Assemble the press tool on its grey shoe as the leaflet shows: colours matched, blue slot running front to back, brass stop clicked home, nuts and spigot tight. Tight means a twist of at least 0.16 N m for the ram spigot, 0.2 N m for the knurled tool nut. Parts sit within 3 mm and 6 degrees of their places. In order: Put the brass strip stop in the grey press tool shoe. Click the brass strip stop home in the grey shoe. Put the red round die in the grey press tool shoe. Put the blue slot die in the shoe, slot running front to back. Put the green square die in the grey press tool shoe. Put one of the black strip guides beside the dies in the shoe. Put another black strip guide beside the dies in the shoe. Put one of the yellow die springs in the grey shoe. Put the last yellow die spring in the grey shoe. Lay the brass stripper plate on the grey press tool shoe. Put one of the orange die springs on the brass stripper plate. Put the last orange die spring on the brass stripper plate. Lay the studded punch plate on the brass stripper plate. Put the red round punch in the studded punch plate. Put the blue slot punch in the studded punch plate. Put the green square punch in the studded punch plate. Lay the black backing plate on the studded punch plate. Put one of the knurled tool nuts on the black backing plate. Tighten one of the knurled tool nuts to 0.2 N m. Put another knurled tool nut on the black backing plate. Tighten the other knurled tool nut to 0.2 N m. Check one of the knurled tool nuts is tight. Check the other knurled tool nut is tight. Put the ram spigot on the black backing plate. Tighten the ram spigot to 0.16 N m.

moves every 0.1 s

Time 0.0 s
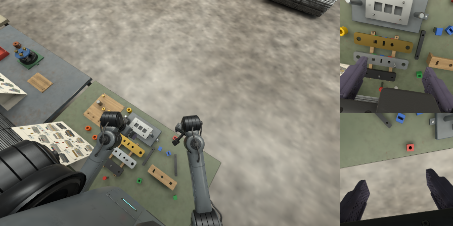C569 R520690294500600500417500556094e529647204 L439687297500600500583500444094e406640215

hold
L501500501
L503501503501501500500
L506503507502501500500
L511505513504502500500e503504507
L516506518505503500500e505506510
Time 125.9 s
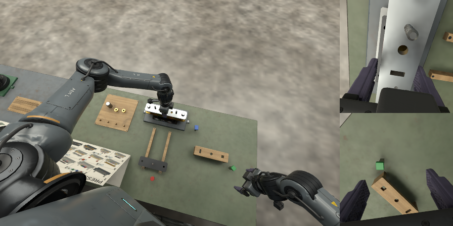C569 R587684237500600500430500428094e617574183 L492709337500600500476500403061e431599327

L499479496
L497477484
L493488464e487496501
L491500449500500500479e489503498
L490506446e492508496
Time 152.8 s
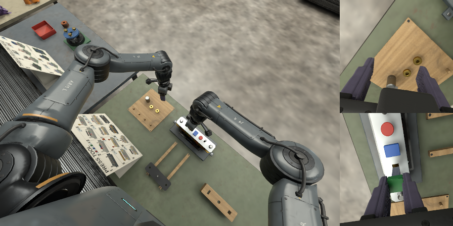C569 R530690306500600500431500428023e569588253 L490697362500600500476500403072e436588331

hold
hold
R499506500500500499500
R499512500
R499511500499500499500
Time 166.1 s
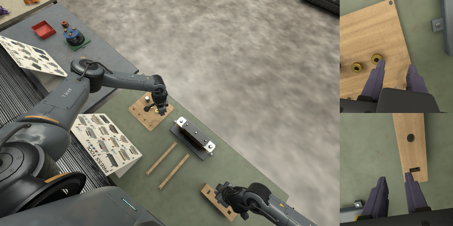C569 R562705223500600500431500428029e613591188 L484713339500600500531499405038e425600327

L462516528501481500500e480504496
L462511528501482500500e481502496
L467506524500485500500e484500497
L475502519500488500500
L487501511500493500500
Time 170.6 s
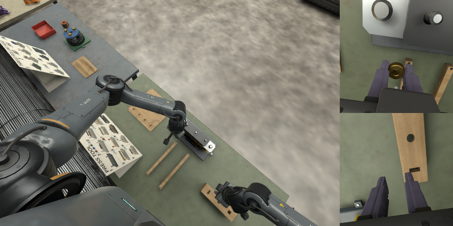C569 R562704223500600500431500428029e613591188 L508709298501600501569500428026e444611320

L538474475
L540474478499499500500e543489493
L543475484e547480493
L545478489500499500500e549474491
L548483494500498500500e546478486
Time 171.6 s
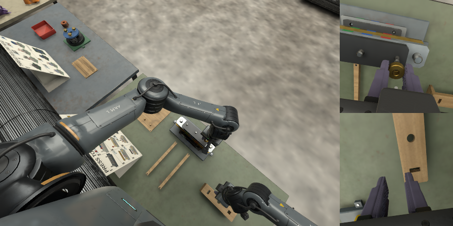C569 R562704223500600500431500428029e613591188 L549691287500600500572500431026e483598307

hold
L499500501500499500500
L500500500
hold
L500501500
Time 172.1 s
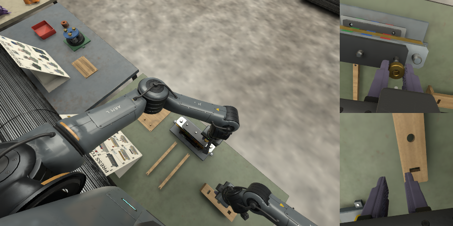C569 R562704223500600500431500428029e613591188 L550691287500600500573500431026e483598307

L500506501501500499500
L501511501
L501511500
L501508499
L500507500
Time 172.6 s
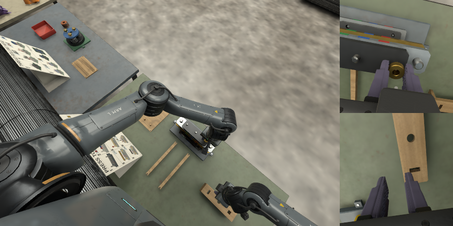C569 R562704223500600500431500428029e613591188 L550696287501600501573500431026e483601305

L500507500
L500504500
L500501500
hold
hold
L500501500501522500500
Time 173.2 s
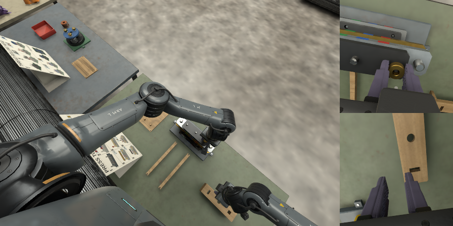C569 R562704223500600500431500428029e613591188 L550697287501600501570500428026e484601305

L500501500500543500500
L500501500500550500500e506484503
L500501500500551500500
L501501500500552500500
L501501500500551500500
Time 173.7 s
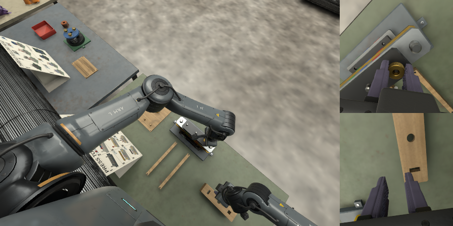C569 R562705223500600500431500428029e613591188 L550697287501600499481500402026e487594306

L501501500500551499500e508484500
L501501500500551499500
L501501500501551500500
L501501500501551500500
L501501500500551499500
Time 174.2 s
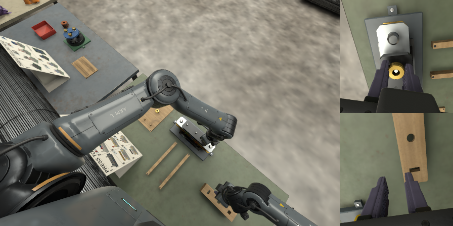C569 R562705223500600500431500428029e613591188 L550698287500600498408500460026e491586305

L501501499500551499500e505492497
L501501499500551500500e502498497
L501501499500551500500e502501497
L501501499500551499500e501502499
L500501499500551499500e502502499
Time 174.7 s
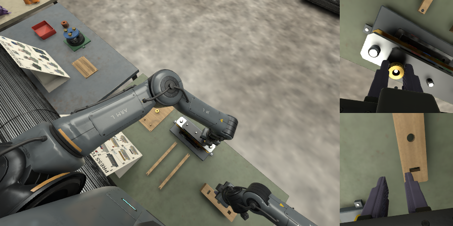C569 R562705223500600500431500428029e613591188 L550697287499600499415500553026e493584304

L500501499500551500500e501500498
L500501499500551500500e501501498
L500501499500551500500e500502499
L500501499500551500500e500502499
L500501499500552500500e499503500
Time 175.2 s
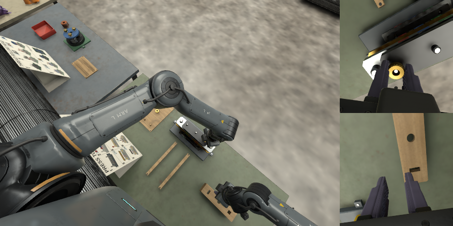C569 R562705223500600500431500428029e613591188 L550698287498600500496500600026e493584303

L500501499500551500500e499502500
L500501500500551500500e500499500
L500501500500551500500e500498500
L500501500500551500500e500500500
L500501500500551500500e499500501
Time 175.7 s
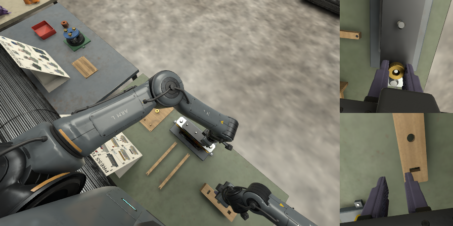C569 R562705223500600500431500428029e613591188 L550698287499600502581500559026e493584303

L500501500500551500500e501497500
L500501500500548500500
L500501500500530500500
L500501500500510500500
hold
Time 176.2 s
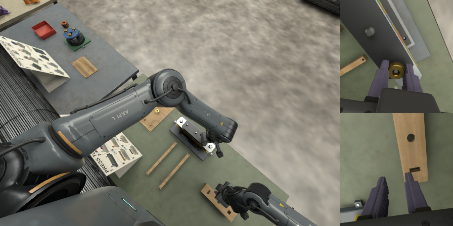C569 R562705223500600500431500428029e613591188 L550698287500600502600500507026e494581302

hold
L500501500500500500510
L500501500500500500507
hold
hold
hold
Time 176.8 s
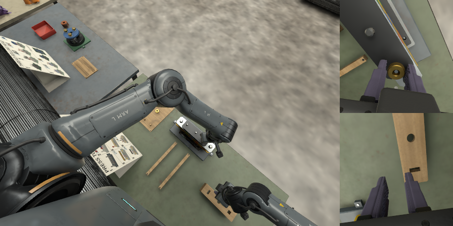C569 R562705223500600500431500428029e613591188 L550698287500600502600500507033e494581302

L500500500500499500500
L500499500500488500500
L500500500500467500500
L500500500500453500500
L499500500500450500500
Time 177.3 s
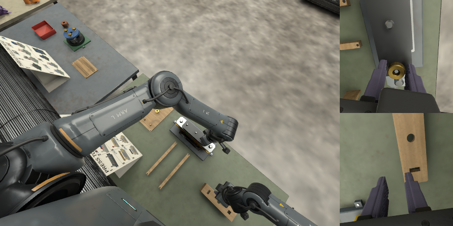C569 R562705223500600500431500428029e613591188 L550698287499600501583500556033e493585303

L500500500500450500500
L500501500500449500500
L500500500500449500500
L500500500500449500500
L500500500500449500500
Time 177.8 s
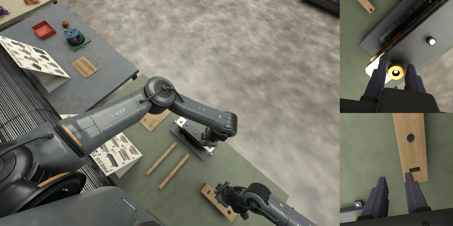C569 R562705223500600500431500428029e613591188 L550698287498600500501500600033e488594304

L500500499500450499500
L500500500500450499500
L500501500500449500500
L501501500500449500500
L500500500500449500500
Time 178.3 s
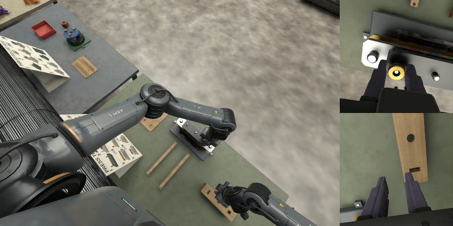C569 R562705223500600500431500428029e613591188 L550698287500600499418501558033e484602304

L500500500500449500500
L500500500500449500500
L500500500500450501500e498506498
L500500500500450501500
L501500500501449500500e500501499
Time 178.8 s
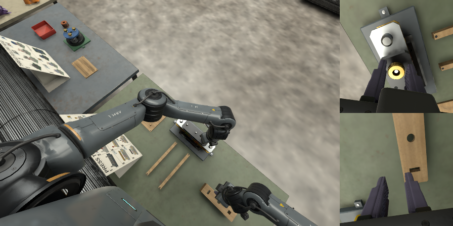C569 R562704223500600500431500428029e613591188 L550698287500600499406500465033e482607303

L500500500500449500500e500500500
L501499500500449500500e500499501
L500500500500449500500
L500500500500449500500e500501499
L499501500500449501500e501497500
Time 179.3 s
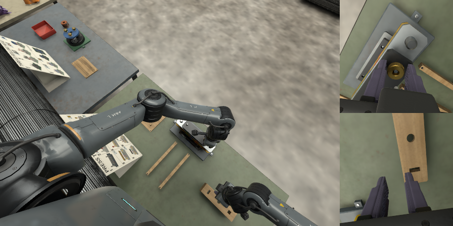C569 R562705223500600500431500428029e613591188 L550698287501600500476500403033e481608303

L500500500500449500500e501499500
L500500500500449500500e500500500
L500500500500449500500e501498500
L501500500500450500500e501499500
L500499500500461500500
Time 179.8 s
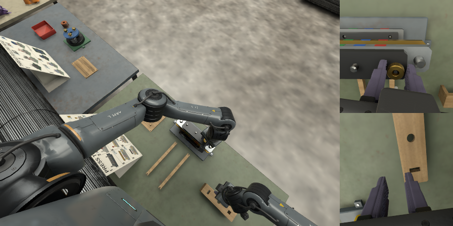C569 R562705223500600500431500428029e613591188 L550698287500600500564500423033e482607302

L499500500500481500500
hold
hold
L500500500500500500467
hold
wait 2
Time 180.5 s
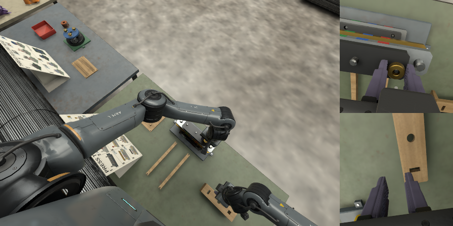C569 R562704223500600500431500428029e613591188 L550698287500600500571500430031e481608302

hold
hold
L500500500500513500500
L501500500500534500500
L501500500500549500500
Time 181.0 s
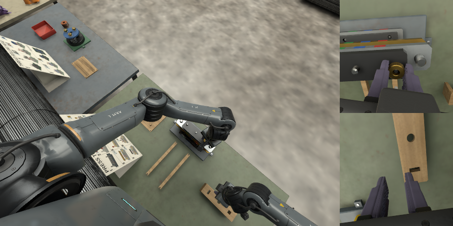C569 R562704223500600500431500428029e613591188 L550698287500600500544500410026e482606303

L500500500500554500500e506485505
L500500500500554500500
L500500500500554500500
L500500500500554500500
L500500500500554500500
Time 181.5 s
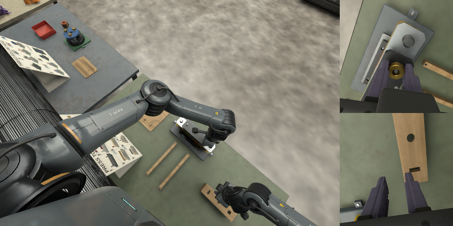C569 R562705223500600500431500428029e613591188 L550698287500600500445500416026e485599305

L500500499500554500500e509483501
L500500499500554500500
L500500499500553500500
L500500499500553500500
L500500500500554500500
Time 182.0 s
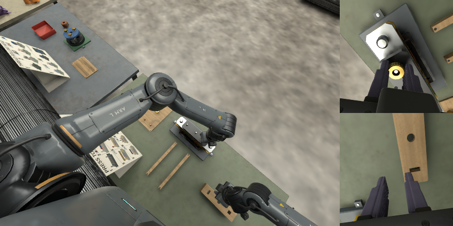C569 R562705223500600500431500428029e613591188 L550698287500600500400500503026e489591305

L500500500500554500500e511481496
L500500499500554500500
L500500500500554500500e506490497
L500500500500554500500e501499499
L500500500500554500500e499501500
